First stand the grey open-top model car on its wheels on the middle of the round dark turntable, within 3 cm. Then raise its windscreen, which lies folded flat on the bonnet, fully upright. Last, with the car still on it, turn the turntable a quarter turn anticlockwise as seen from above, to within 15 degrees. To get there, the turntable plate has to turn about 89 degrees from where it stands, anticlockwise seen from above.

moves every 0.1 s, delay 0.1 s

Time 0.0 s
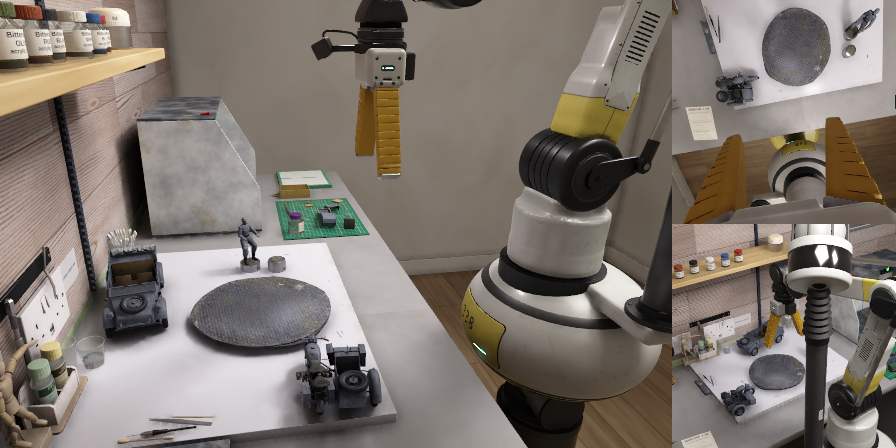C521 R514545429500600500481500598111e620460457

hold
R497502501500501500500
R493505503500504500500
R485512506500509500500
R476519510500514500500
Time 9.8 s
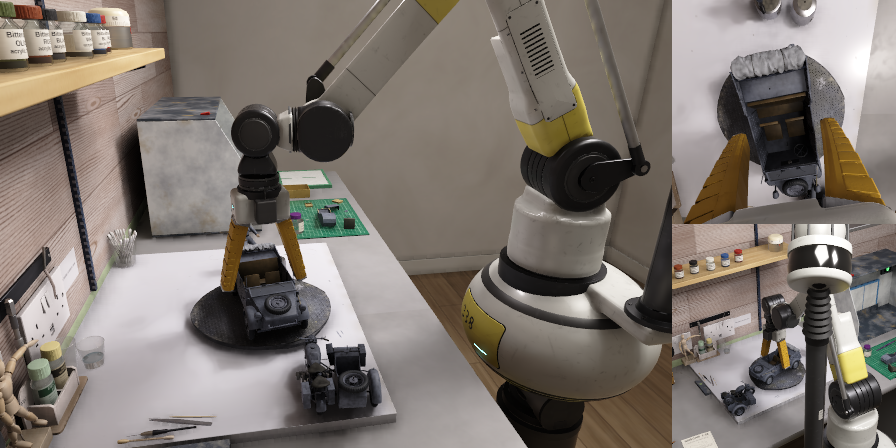C521 R470597437500600500593500536100e552468446

R508494475500505500500
R509497471499506500500
R508499474499506500500
R506500481499505500500
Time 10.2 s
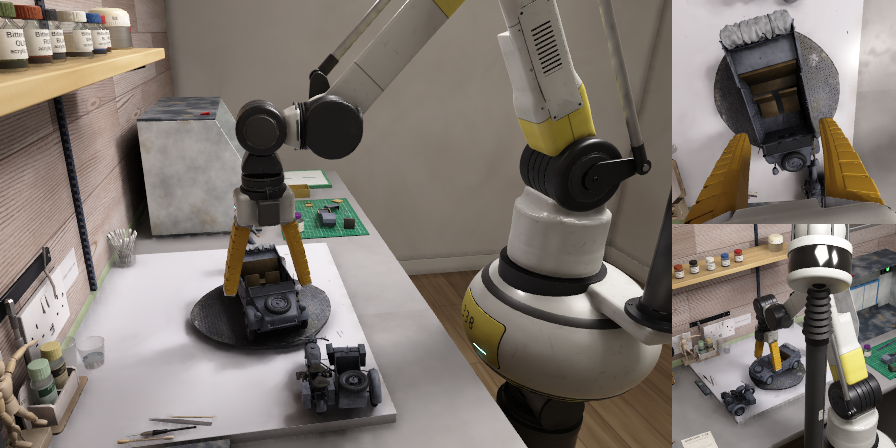C521 R474595425500600500596500527097e555466442

R504500487499503500500
R502500494
R501500497500501500497
hold
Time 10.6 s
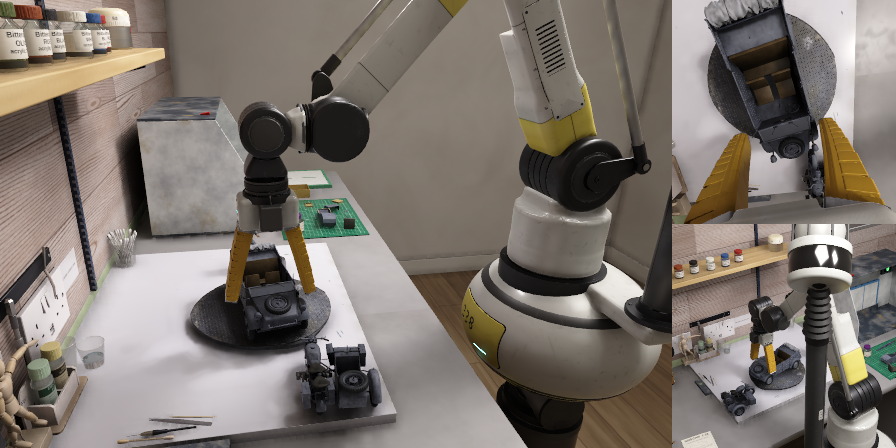C521 R475595422500600500597500525097e556466441

hold
hold
hold
hold
R500500501500500499494
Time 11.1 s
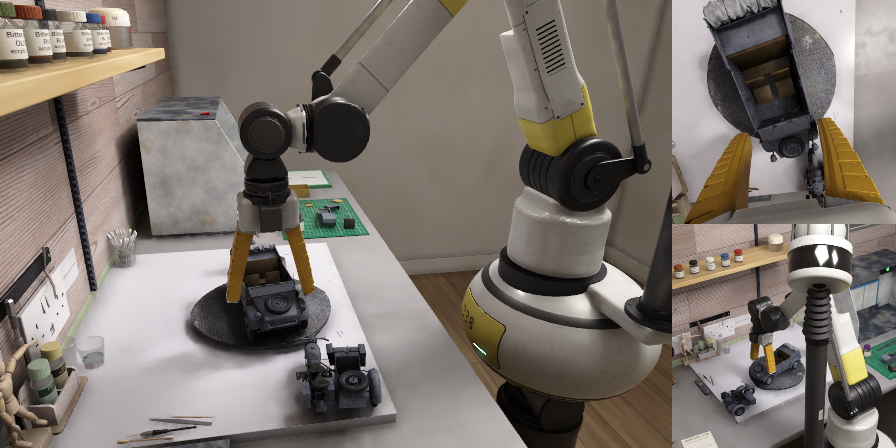C521 R475595422500600500597500525091e556466441

R500500502500500499479
hold
hold
hold
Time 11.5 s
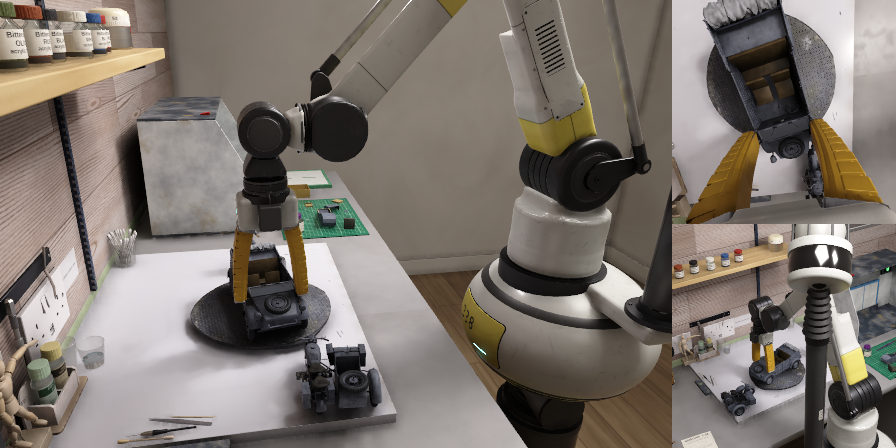C521 R475595423500600500597500525076e555466441

hold
R500500500501500499497
R501499500502500496500
R500497500503500493500
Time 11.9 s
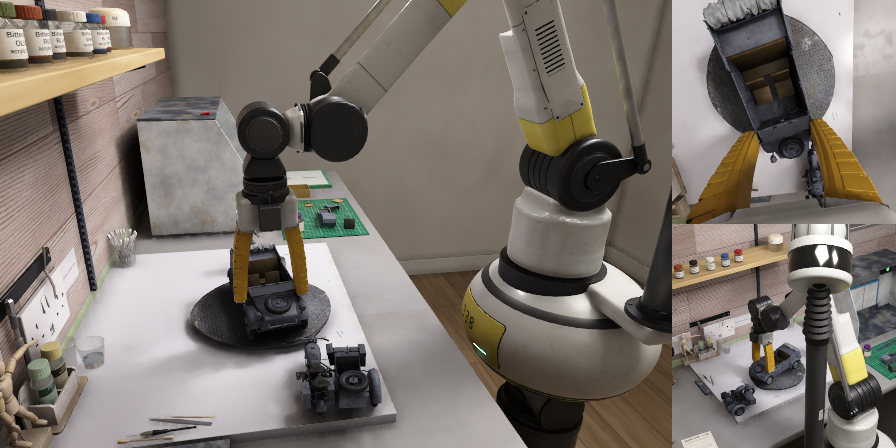C521 R475595423504600501597496525076e555467441

R500496500503500491500
R500497500503500492500
R500498500502500495511
R500499500501500497500
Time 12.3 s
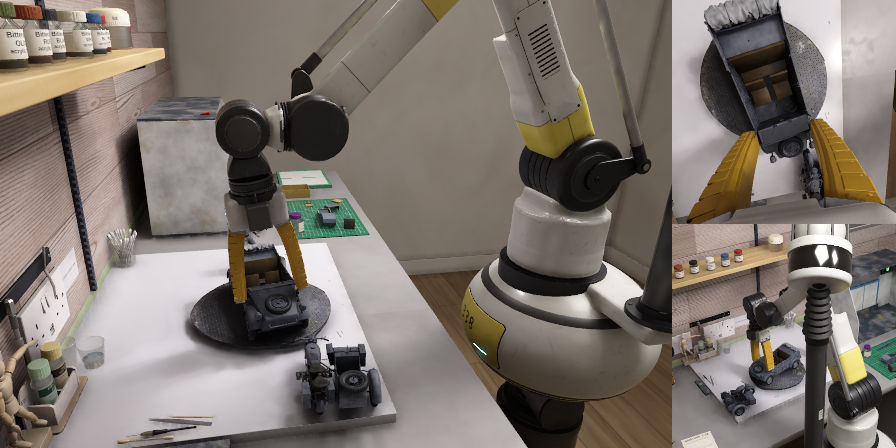C521 R475593423512599505596487524076e551469440

hold
hold
hold
hold
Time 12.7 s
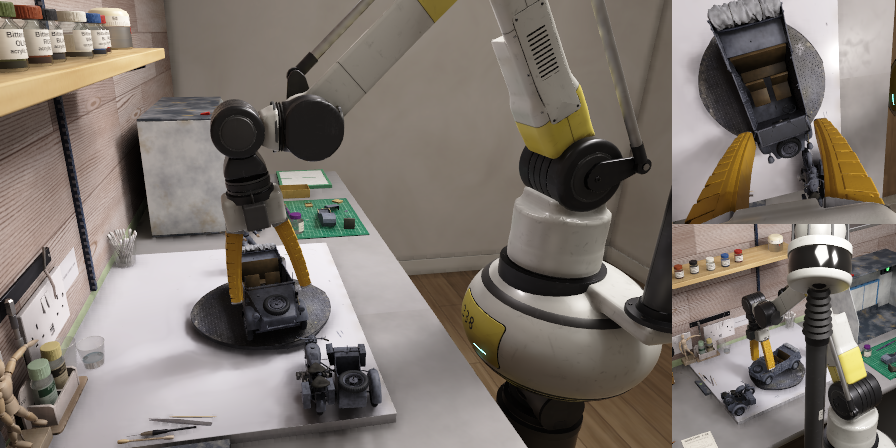C521 R475593423514599505596486524086e550469440

R500500500501499500500
R501500500502498502500
R501499500504498504500
R501499499507496507500
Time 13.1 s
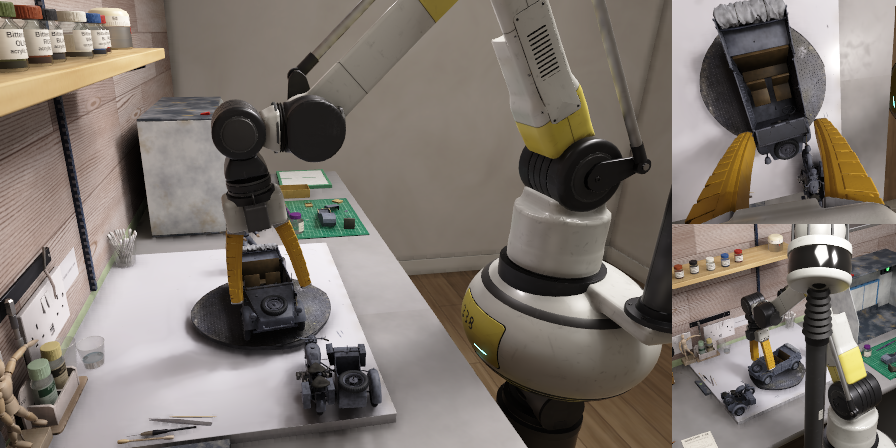C521 R475593423510599509596488526086e552468439

R501499498510494510500
R502498498512493511500
R502498499512493511500
R501499499509494508500
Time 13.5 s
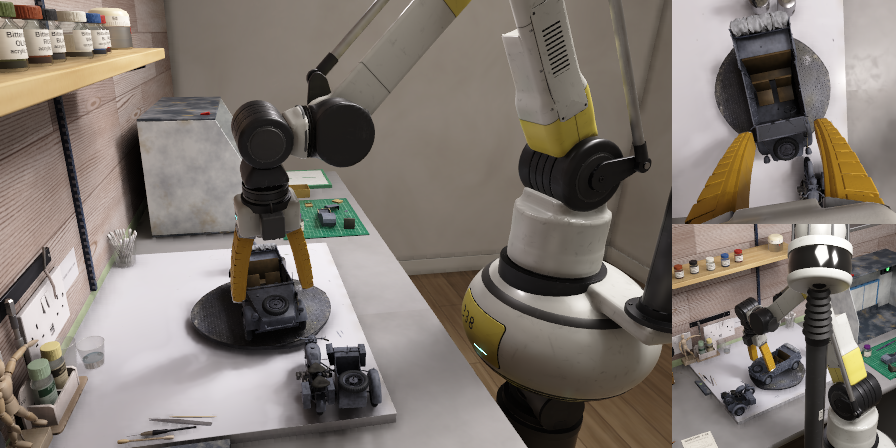C521 R475593422495597524594497533086e557466436

R501499499506496505500
hold
R500500500501500501500
hold
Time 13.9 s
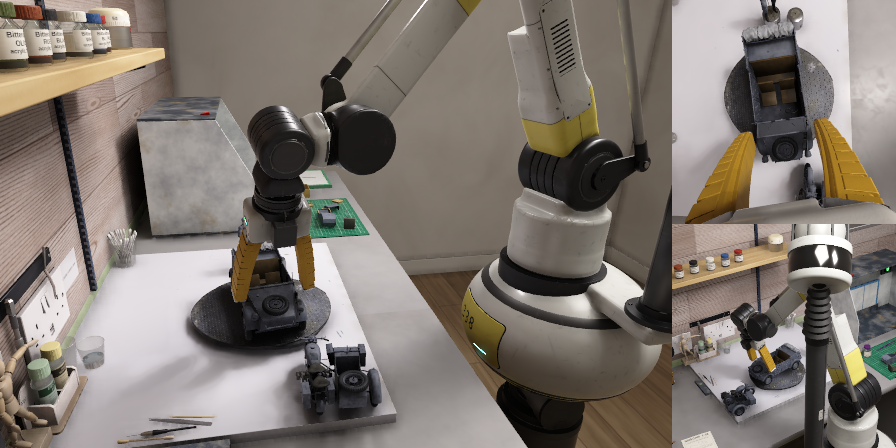C521 R476592422489595528593500537086e558466435

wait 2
R499500500500501500500
R499500499501502501500
R498500499501502501500
R498500498500502500500
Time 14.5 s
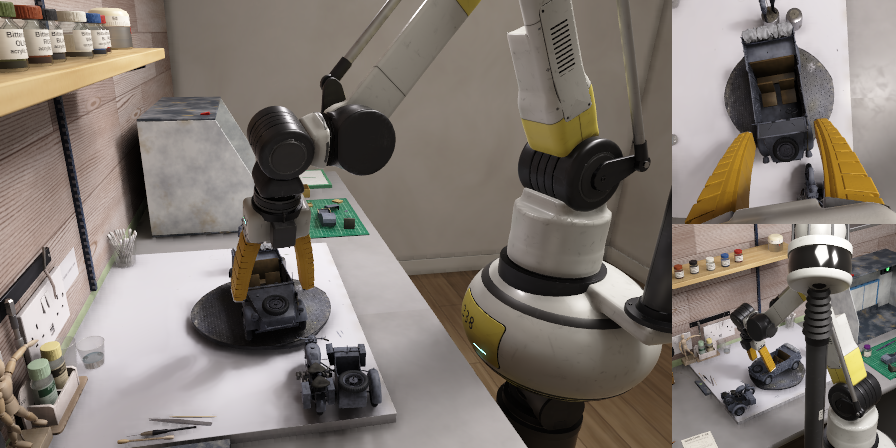C521 R475592422489595529594500535086e558466435

R499500499
R500500500500501500500
hold
R500500500500500500482
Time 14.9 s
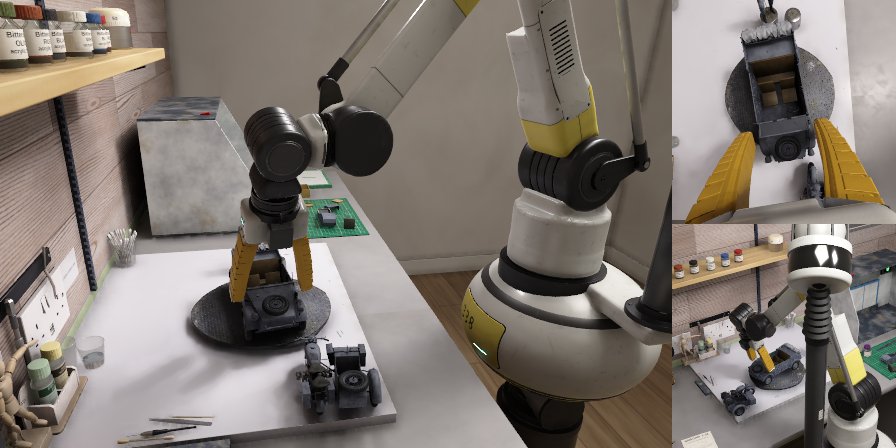C521 R475592422490595529594500533086e558466434

hold
hold
hold
hold
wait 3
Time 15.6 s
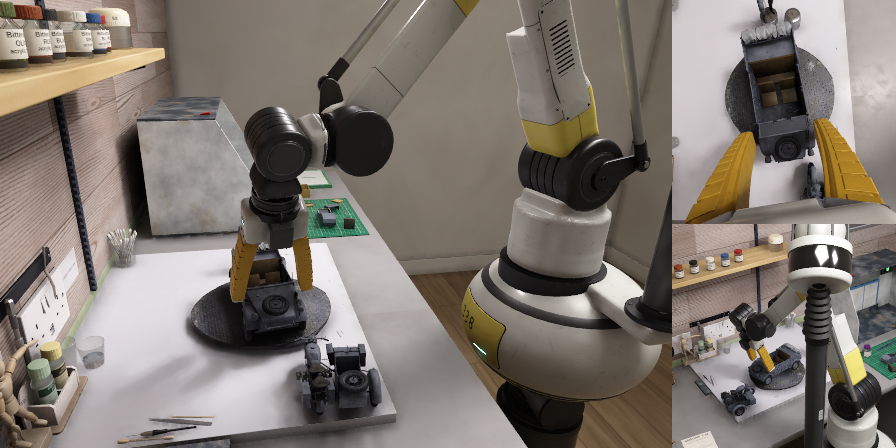C521 R475592422490595529594500533070e558466434

hold
hold
R500499500499500500500
R500498501497500499500
R499496502493500497500
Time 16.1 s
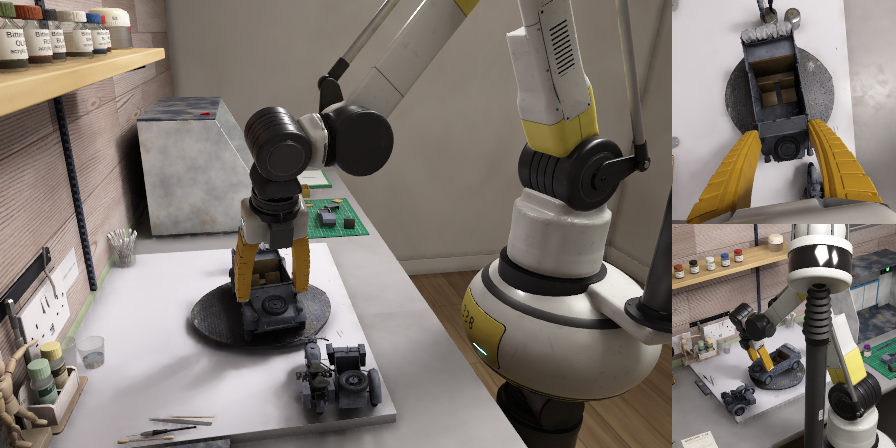C521 R475592422490596528594500533071e558466435

R499495503488500496500
R499495503485500495500
R499495503484500495500
R499496503484500494500
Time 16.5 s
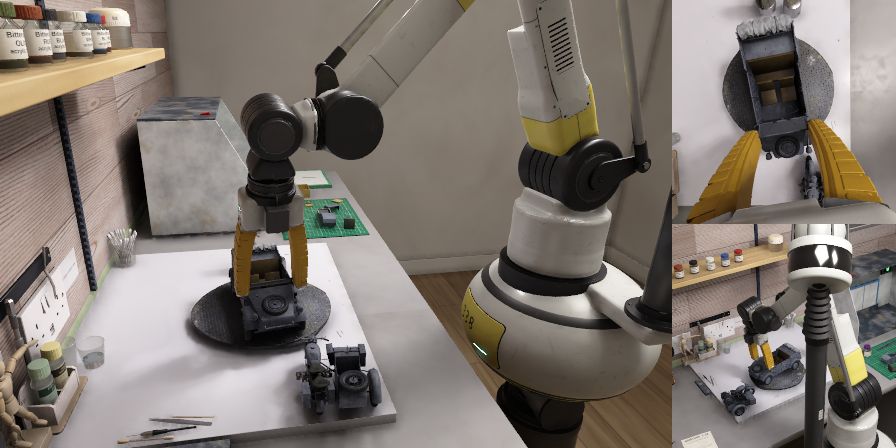C521 R475590423496599511594500533071e559464440

R499497503484500494500
R499498503486500495500
R499498501490500497500
R500499500495500499510
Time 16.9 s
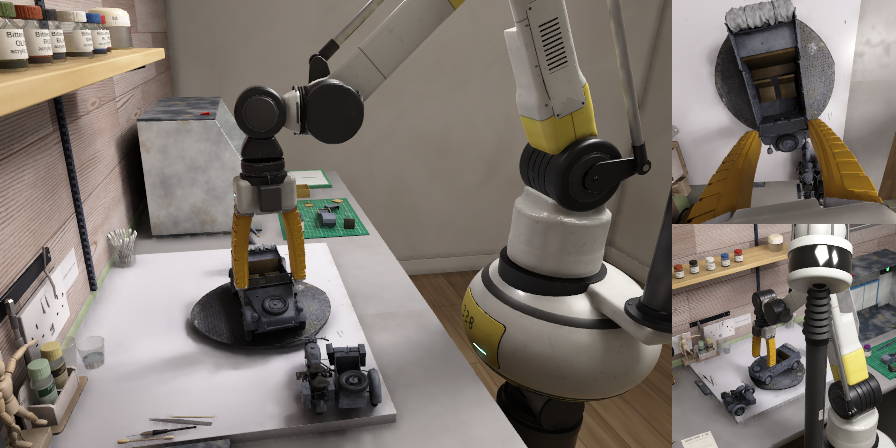C521 R474589424504599490594500533071e558465445

hold
hold
hold
hold
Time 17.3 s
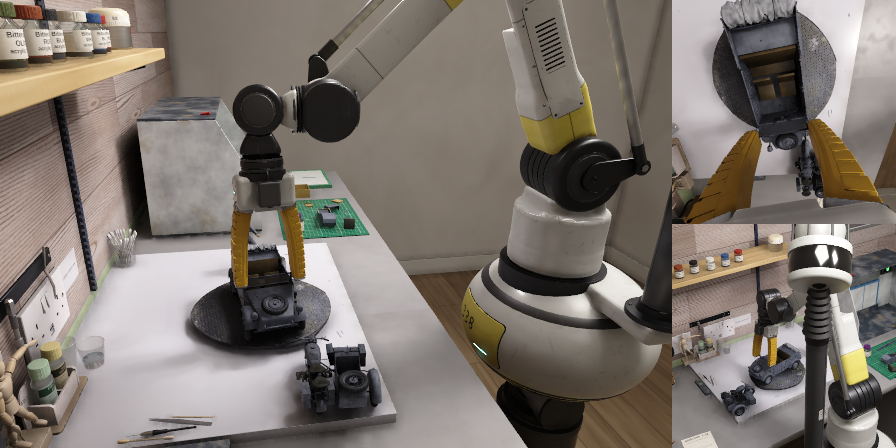C521 R474589424504599487594500533080e558465445

hold
R500500499
R501501497502500500500
R502503494505500501500
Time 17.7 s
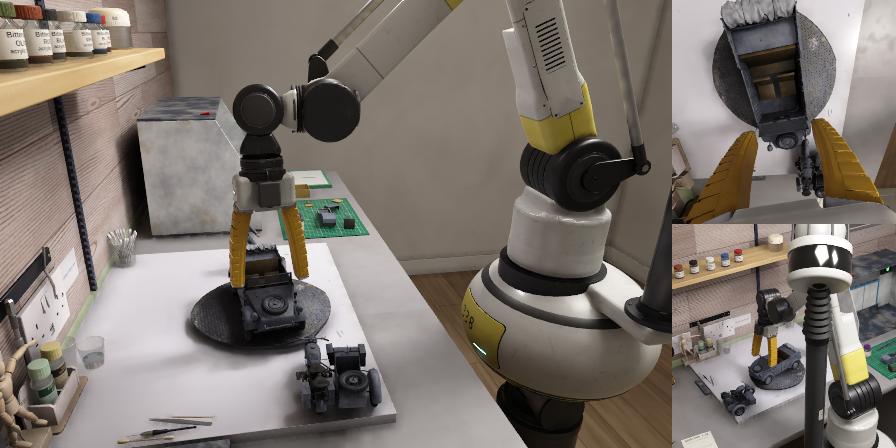C521 R474589423504599488594500533080e558465445

R503505490508500503500
R503505490508500503500
R503504492506500502500
R501502496504500501500
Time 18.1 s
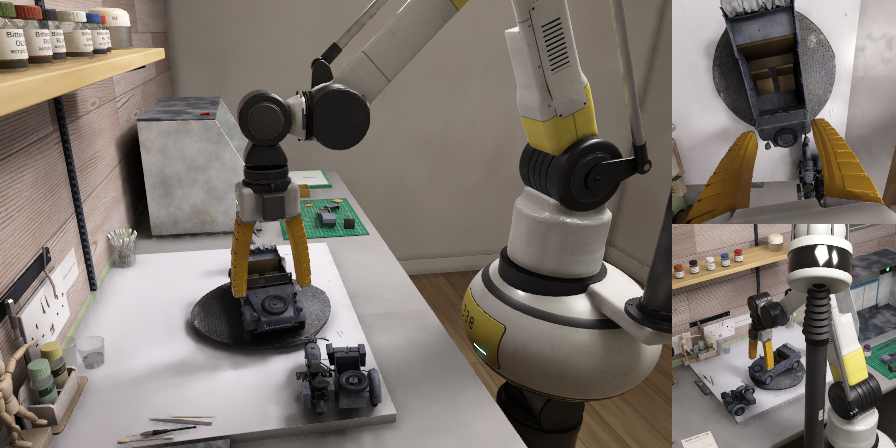C521 R476591419500600499594500533080e558465441

R501501499
hold
hold
R500500500500500500460
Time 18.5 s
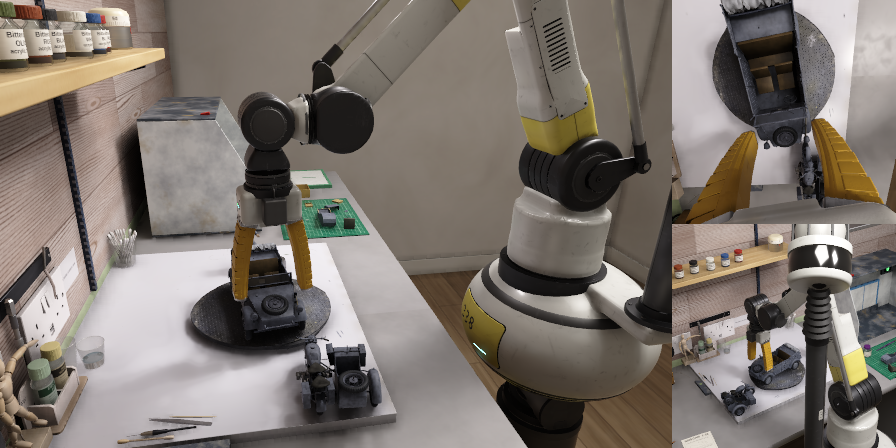C521 R476591419500600500594500533080e559465441

R500500500500500500460
R500500500500500500460
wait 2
R500500500500500500462
hold
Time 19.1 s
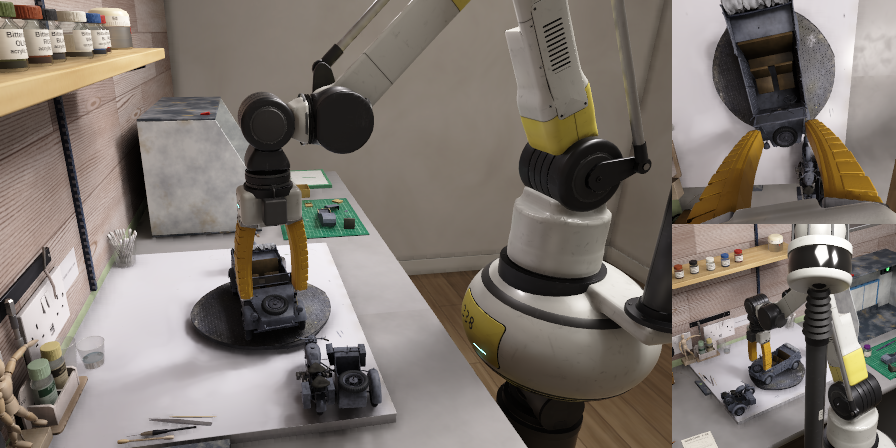C521 R476591419500600500594500533041e559465441

hold
hold
hold
R499499501
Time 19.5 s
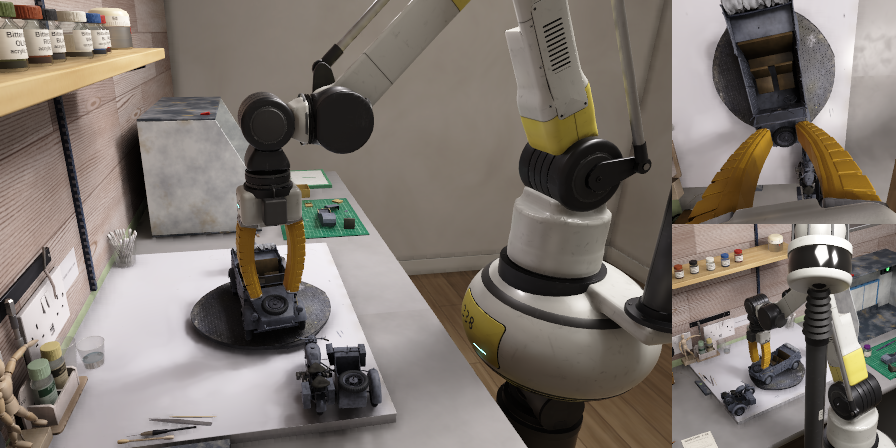C521 R476591419500600500594500533037e559465441

R498498504
R497496508
R496495512
R496495513
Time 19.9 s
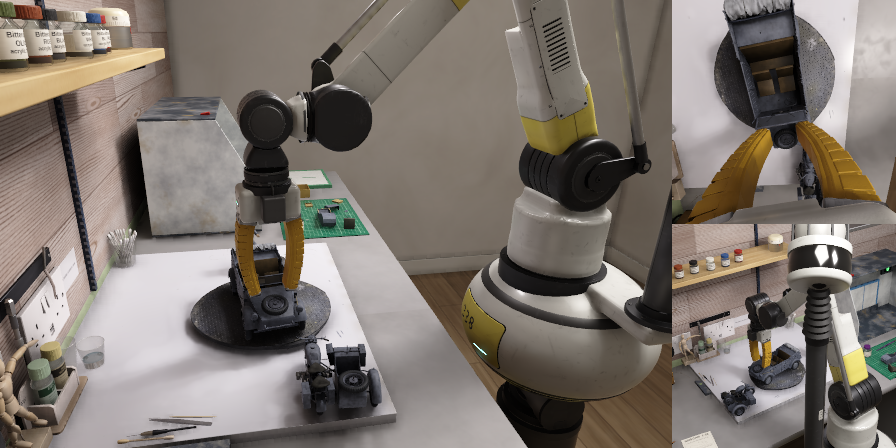C521 R475590422500600500594500533037e559464442

R497497511
R498498506
R499499502
R500500501
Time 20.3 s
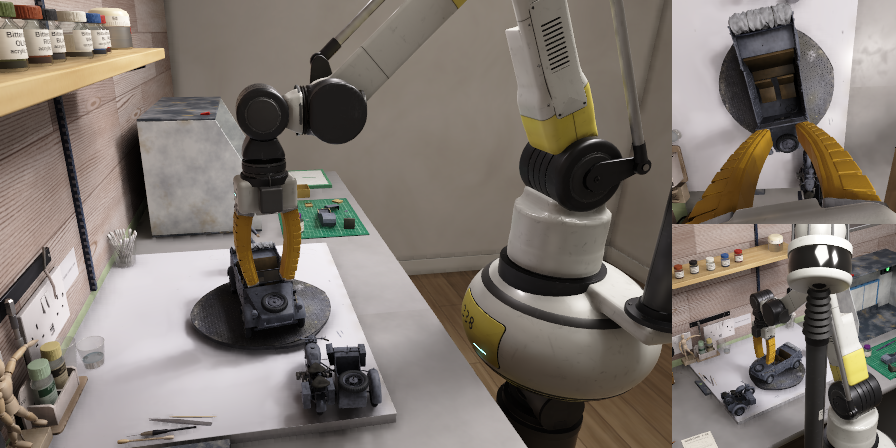C521 R474589425500600500594500533037e559464443

hold
hold
hold
R501494498
R503488498500498500500
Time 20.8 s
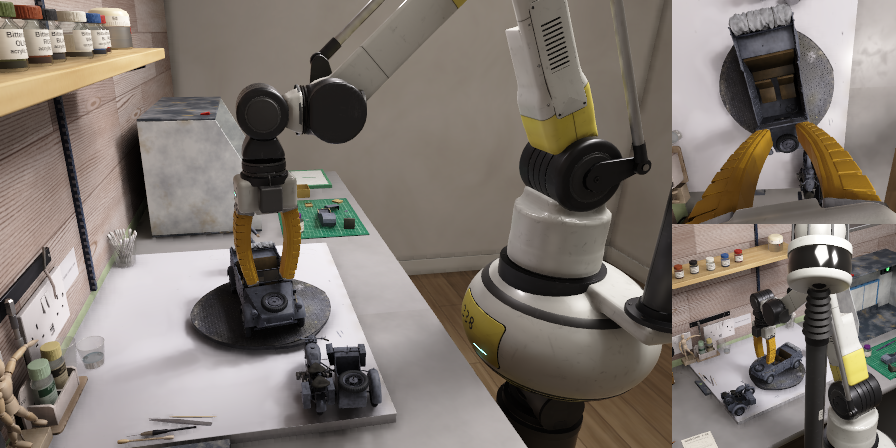C521 R474589425500600500594500533037e560464443

R512488503500485500500
R521492509500470500500
R529496515500458500500
R532499519500451500500
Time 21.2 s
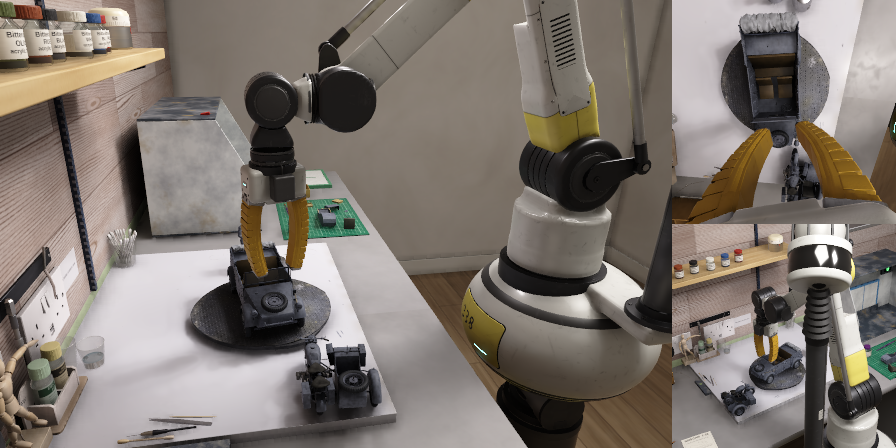C521 R480584427500600500581500559037e568461445

R528504522500449500500
R521509524500448499500
R509516526500449499500
R500524528500450499500
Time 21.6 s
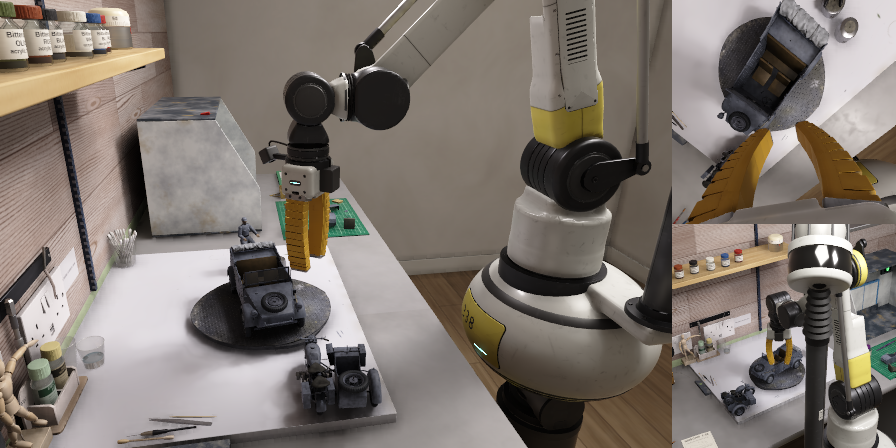C521 R490588438499600499512501599037e573459448

R495531525501459500500
R494535519501470500500
R496534510501484500500
R498530504
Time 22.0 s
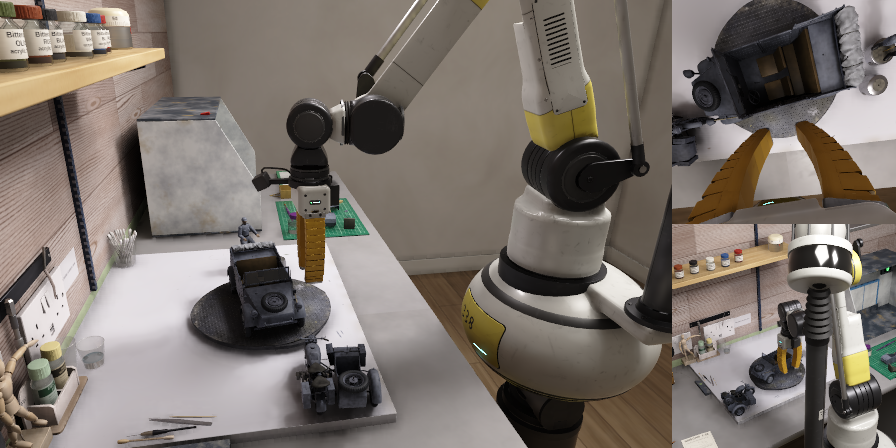C521 R488600446499600499468501595037e560464449

R500522500
R500514499
R500508500
R500507500
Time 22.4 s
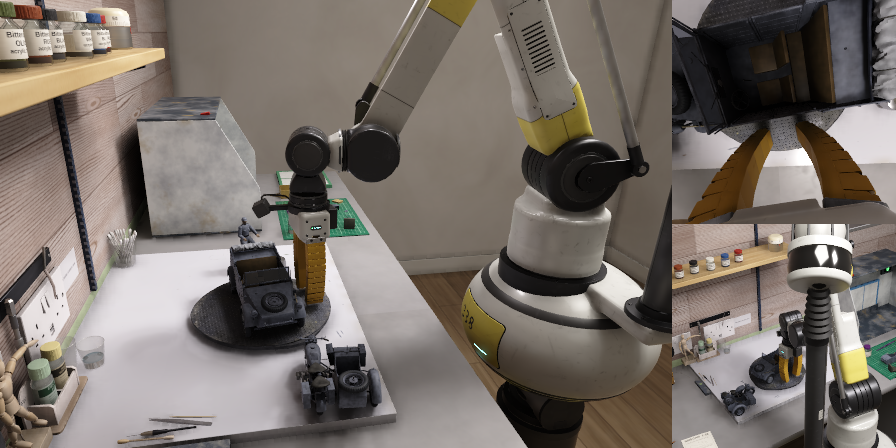C521 R488609447499600500467500594037e553467449

hold
R500502500
R500502500500500500497
R500502500500500500508
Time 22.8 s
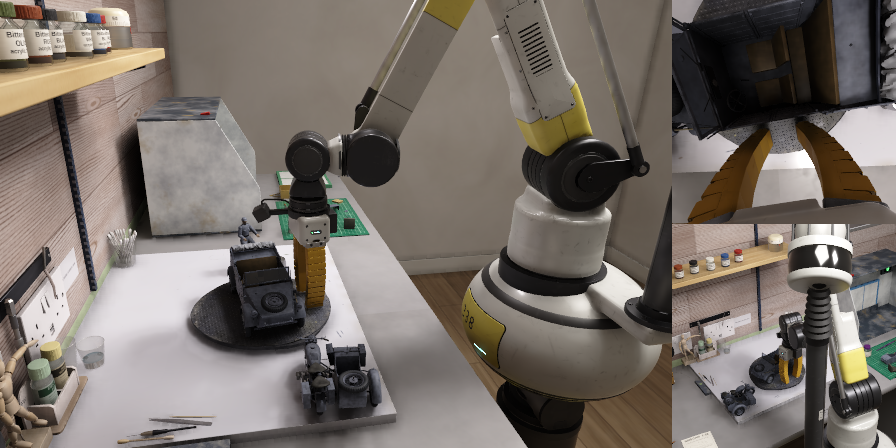C521 R488610447499600500467500594037e552467449

hold
hold
hold
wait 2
R499502501500497500500
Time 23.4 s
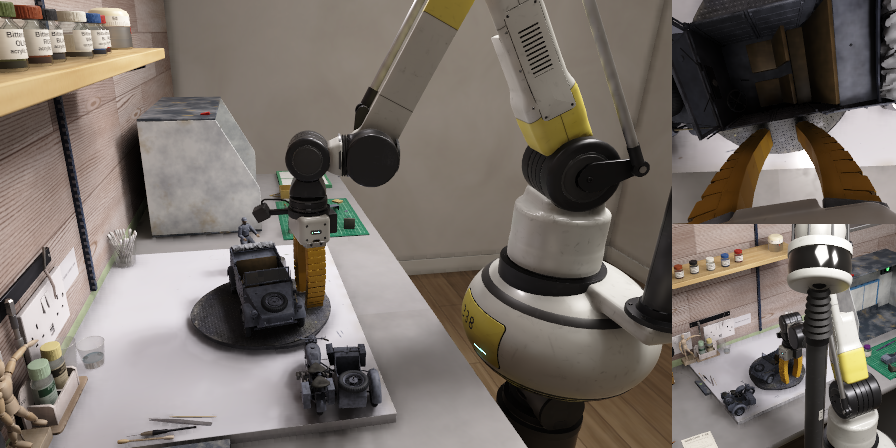C521 R488610447499600500467500594037e552467449

R498501503500495500500
R497501506500490500500
R495502509500486500490
R493501512500482500500
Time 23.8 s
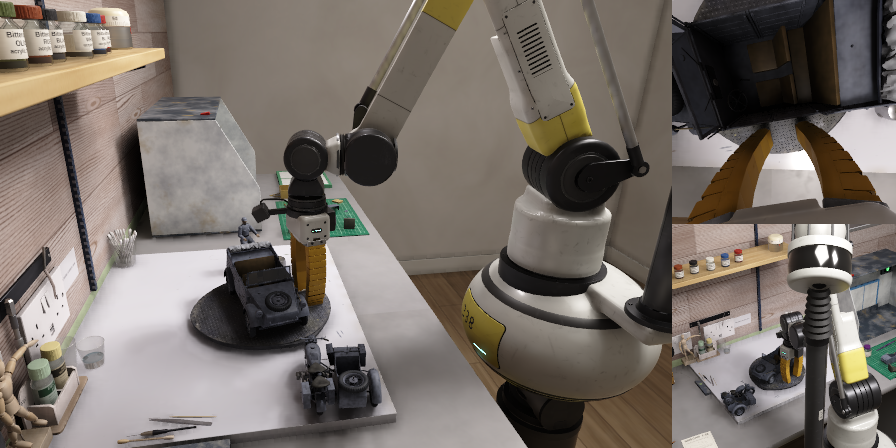C521 R487610449500600500454500589036e551468450

R491501513500479500500
R493501509500485500500
hold
R499501500500499501509
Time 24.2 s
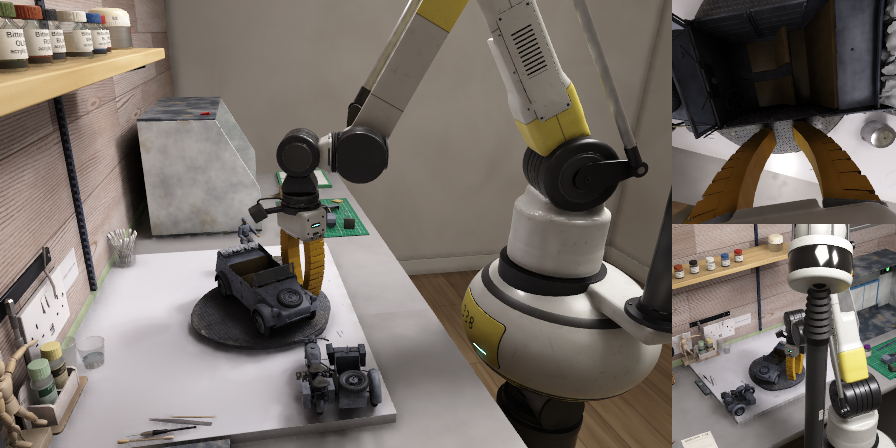C521 R485610453500600500437500578027e550469452

hold
R500501500500500500500
hold
hold
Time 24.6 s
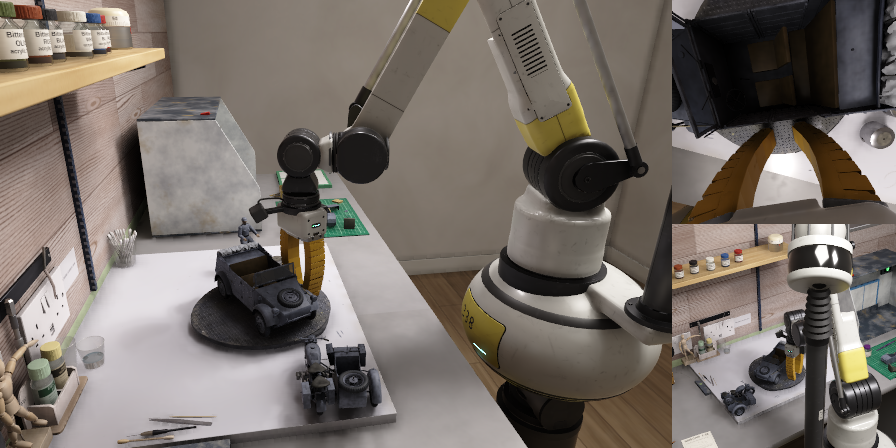C521 R485610453500600500437500578027e550468452

R500500500
hold
hold
hold
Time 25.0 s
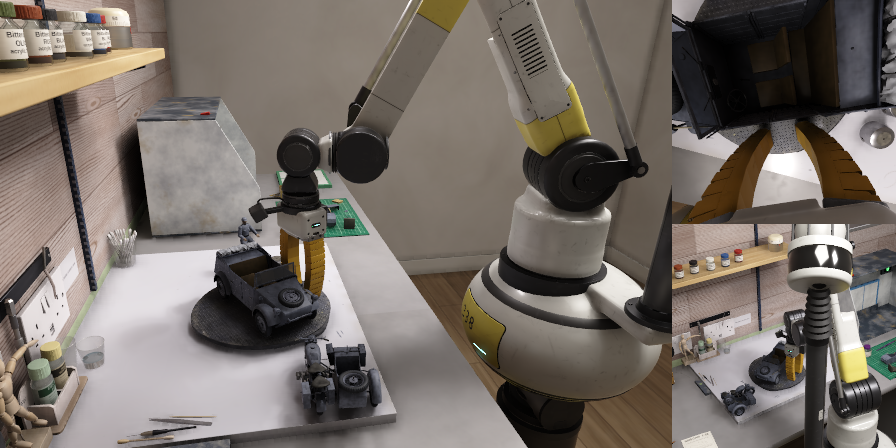C521 R485610453500600500437500578036e550468452

hold
R500501500
hold
R499501502500497500500
R497501504500494500500
R494501507500488500500
R491502509500483500500
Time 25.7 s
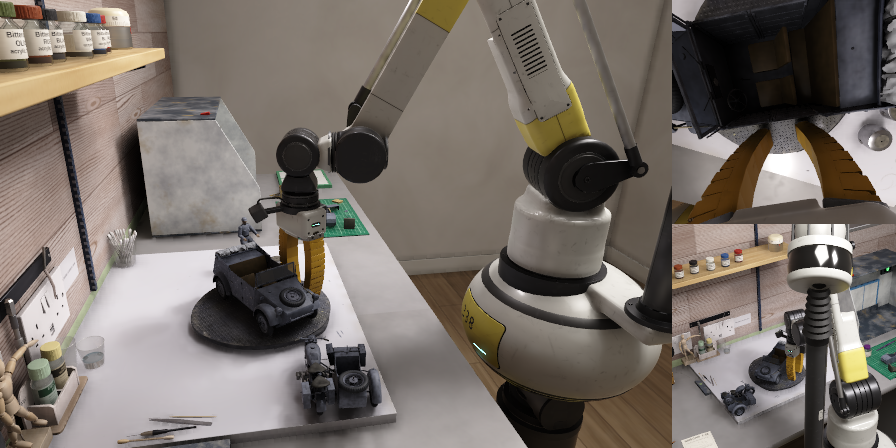C521 R484610454500600500433500574036e550469452

R487502510500478500500
R484501511500473500500
R480502511500469500497
R478502509500467501500
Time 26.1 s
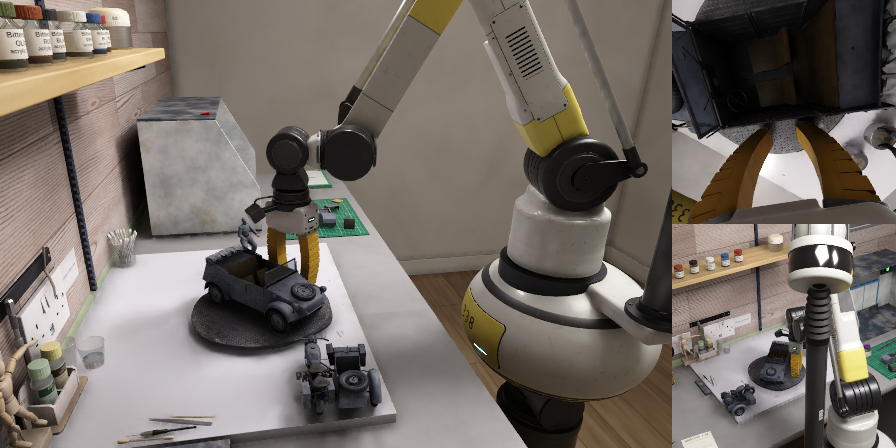C521 R477610459500600500409501542036e546471454

R477501507500467501500
R476501504500467500500
R476501501500468500500
R478502499500470501500
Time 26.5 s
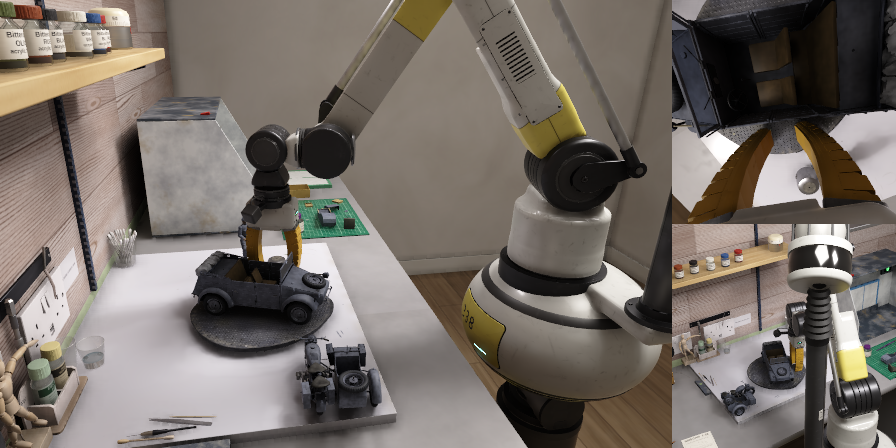C521 R469610460501600499400501502034e542474455

R482501498500475501500
R486501497500480500500
R490501497500486500500
R493501498500491501500
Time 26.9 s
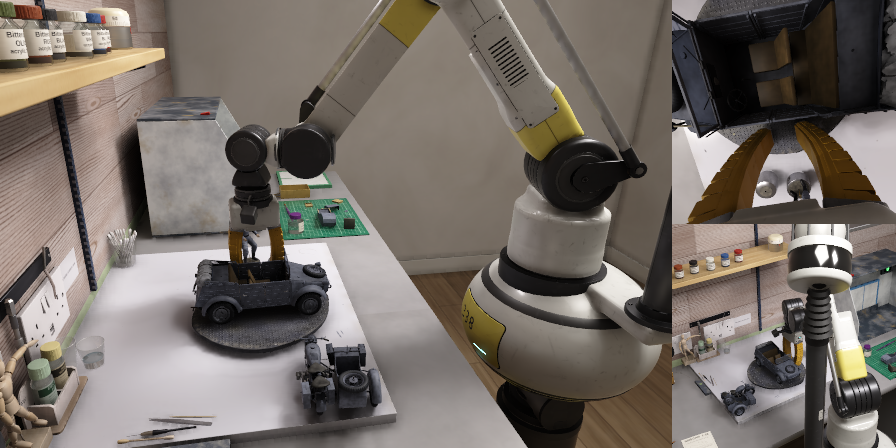C521 R462610460501600500405501468034e539476454

R497501499500495501500
R498501499
hold
hold
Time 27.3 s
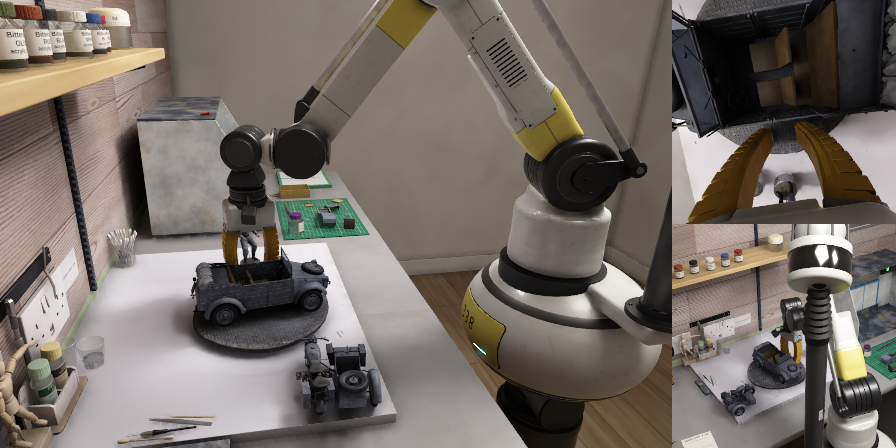C521 R461610459500600500407500462034e538476454

hold
R500496500
R500489500
R500479500
R500471500
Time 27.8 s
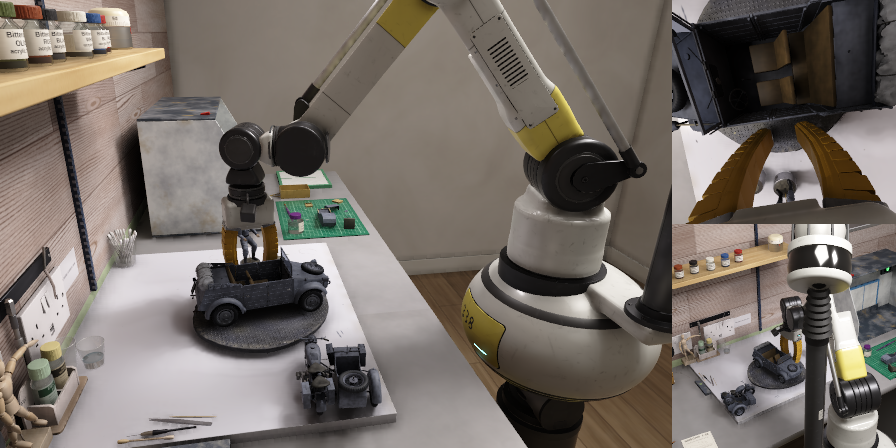C521 R460605459500600500407500462034e541474454

R500462501
R499455503500500500540
R498454507500500500540
R496458510500500500540
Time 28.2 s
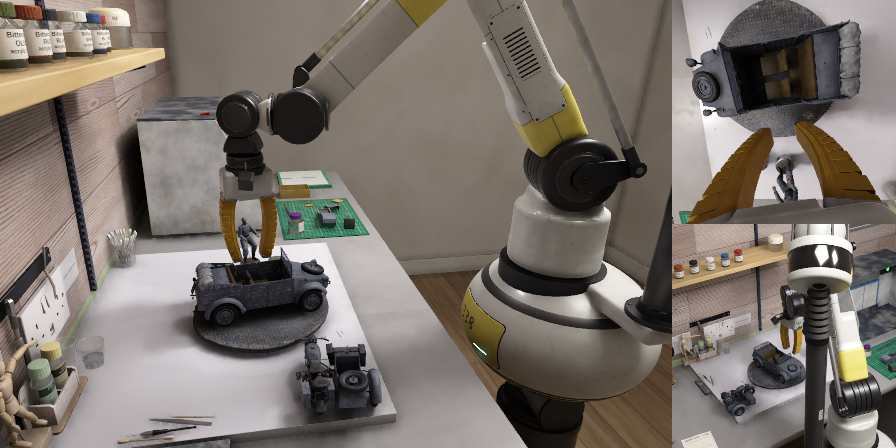C521 R460587460500600500407500462035e551468454

R496471510500500500540
R497484507500500500540
R498493504500500501536
R499497502
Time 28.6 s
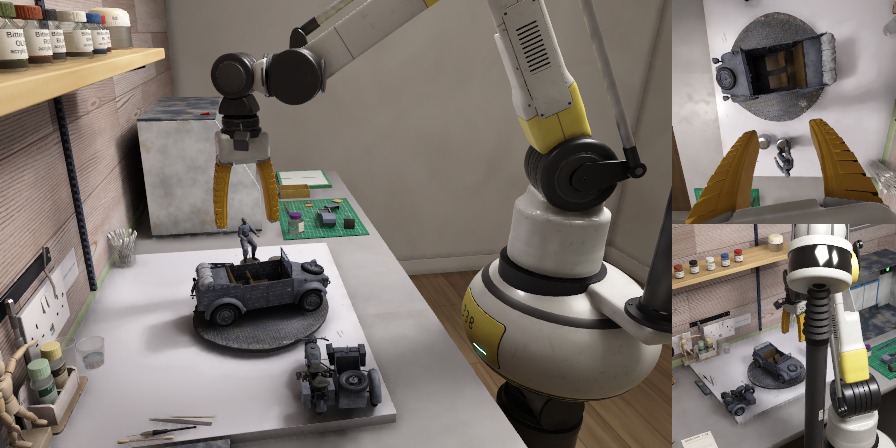C521 R459579463501600499407500462078e555466455

hold
R500500500
hold
hold
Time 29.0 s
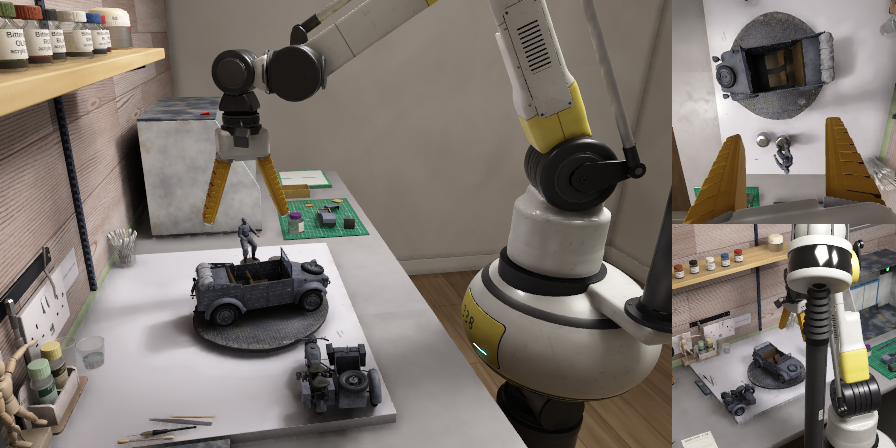C521 R459579464500600499407500462111e555466455

hold
hold
hold
hold
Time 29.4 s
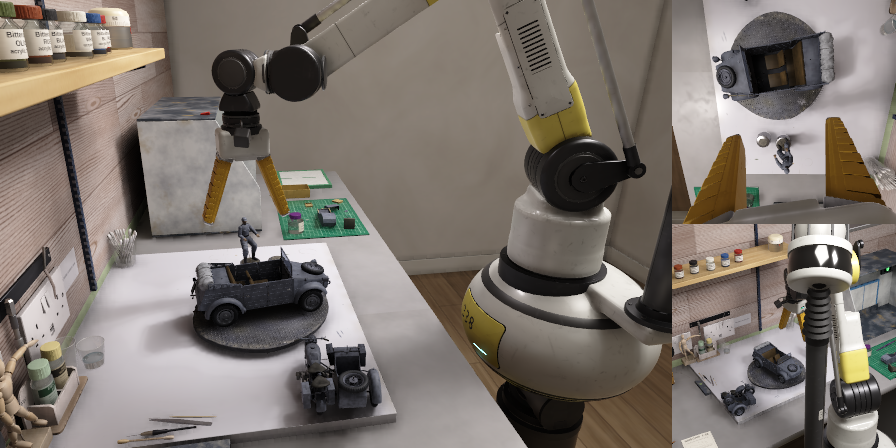C521 R459579464500600499407500462111e555466455

hold
hold
